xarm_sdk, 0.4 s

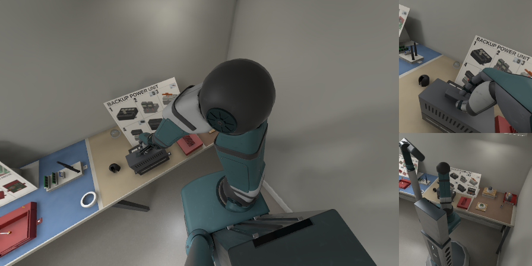R 364 339 969, -10 37 -92, 95 30 1, 11, tips 15 32 124, 21 58 125, 4 58 125. Base. Camera 8 154 1570, 53 -15 -84, -27 -96 0
arm.set_servo_cartesian([363.6, 339.0, 968.6, 179.3, -22.6, 107.7])
arm.set_gripper_position(100)
arm.move_thumb(15.5, 31.6, 124.1)
arm.move_index(21.4, 57.8, 124.8)
arm.move_middle(4.2, 58.0, 125.3)
base.move(0.0, 0.0, 0.0)

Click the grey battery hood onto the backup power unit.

arm.set_servo_cartesian([363.7, 339.3, 963.8, 179.2, -22.6, 107.9])
arm.set_gripper_position(0)
arm.move_thumb(16.3, 44.8, 120.2)
arm.move_index(20.9, 51.4, 122.4)
arm.move_middle(4.4, 53.6, 123.3)
